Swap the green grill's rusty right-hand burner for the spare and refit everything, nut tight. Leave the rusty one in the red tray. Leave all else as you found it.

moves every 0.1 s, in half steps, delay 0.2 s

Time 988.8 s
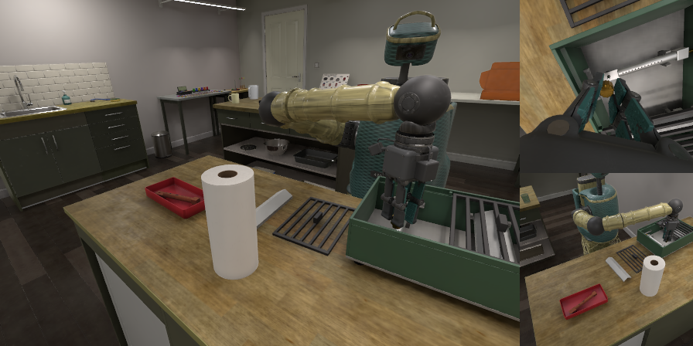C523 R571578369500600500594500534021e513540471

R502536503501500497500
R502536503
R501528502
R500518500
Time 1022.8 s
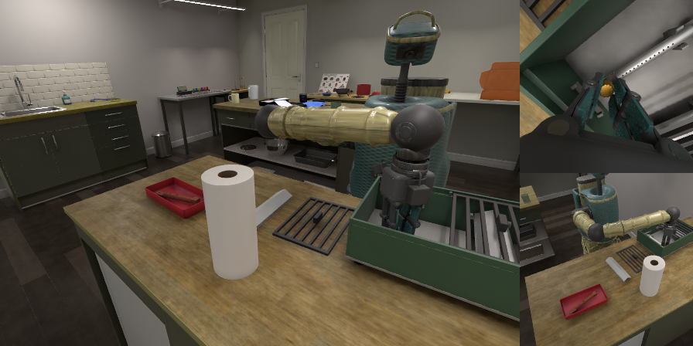C523 R571590370500600500600500501021e510549470

R500500500500598500500
R500500500500604500500
R502500499500604500500
R502500499500604500500
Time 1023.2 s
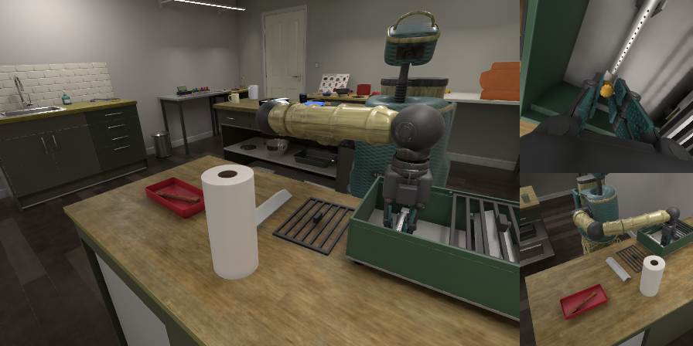C523 R571590370500600500575500434021e510545471

R502500499500604500500
R502500499500604500500
R500500500500596500500
R500500500500576500500
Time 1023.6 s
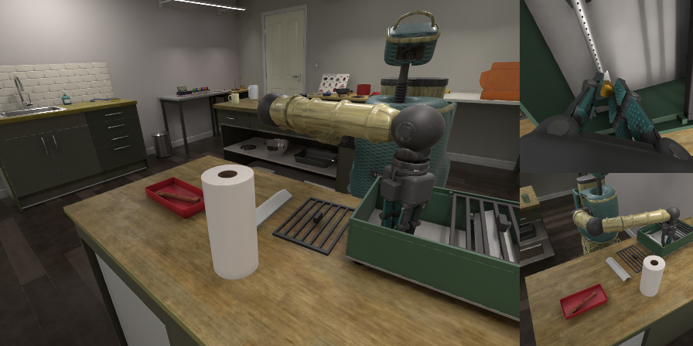C523 R572591370500600500517500401021e512538473

R500500500500548500500
R502500499500522500500
hold
hold
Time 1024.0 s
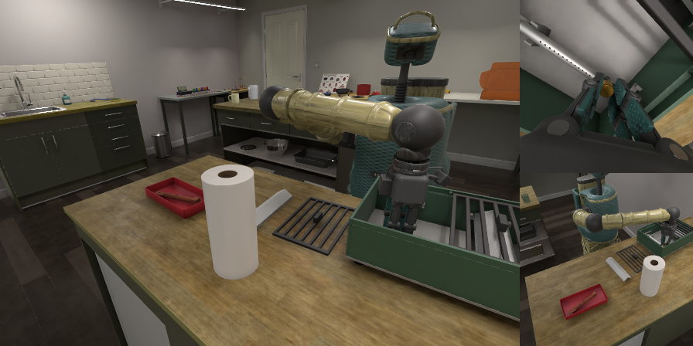C523 R572591370500600500470500405021e514535474

hold
hold
R500500500500516500500
R500500500500534500500
R500500500500544500500
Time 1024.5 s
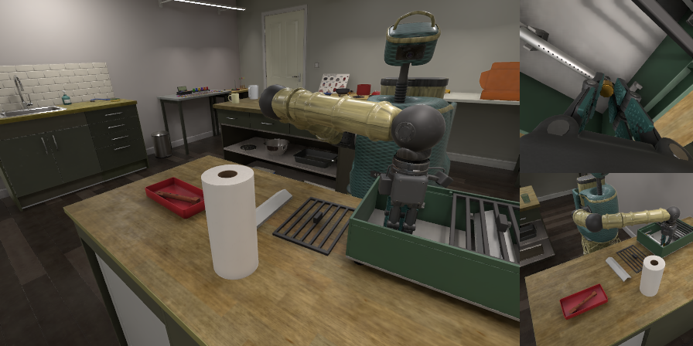C523 R572591370500600500464500407021e514534474

R502500499500548500500
R502500499500554500500
R502500499500558500500
R502500499500560500500
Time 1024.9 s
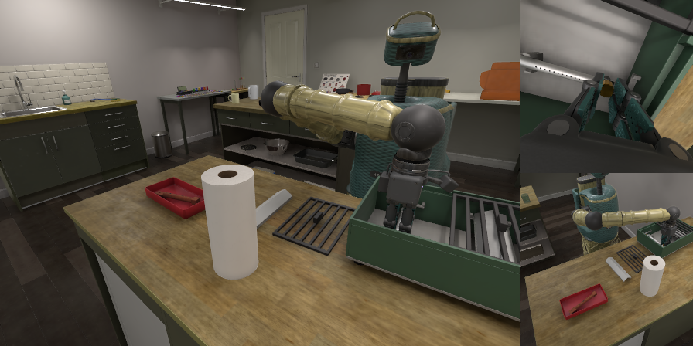C523 R572591370500600500435500424021e515531474

R500500500500560500500
R500500500500558500500
R500500500500556500500
R500500500500552500500
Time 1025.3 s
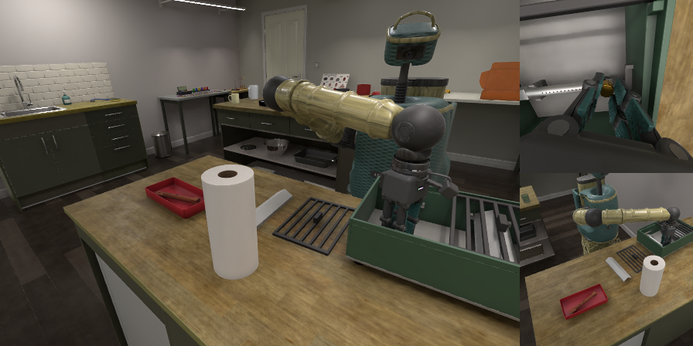C523 R572590370500600500410500456021e517527475

R500500500500542500500
R500500500500526500500
hold
hold
